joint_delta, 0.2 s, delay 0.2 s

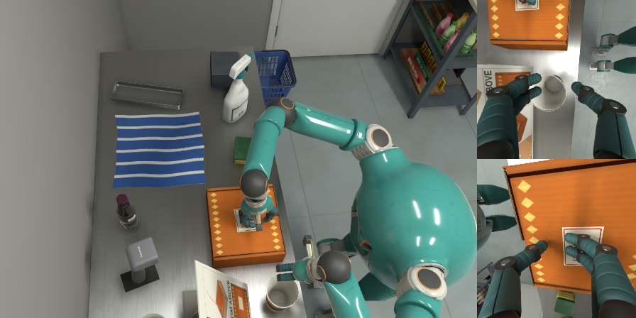R joints 131 47 -74 86 116 -102 72, 478 -39 93, -17 1 -99, 99 -1 -17, 26, tips 0 -23 145, 12 20 146, -12 21 146. L joints 124 81 -52 116 -62 95 -109, 422 153 169, 14 -26 -95, -99 1 -15, 46, tips 0 32 145, 12 -31 146, -12 -31 146. Torso joints 368. Base. Camera 698 478 1307, -13 -51 -85, -99 13 7

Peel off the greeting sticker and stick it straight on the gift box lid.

R495523505513504492491501t500500500i500502501m500501501 L501499500500500500501500t500500500i500500500m500500500 B500500500
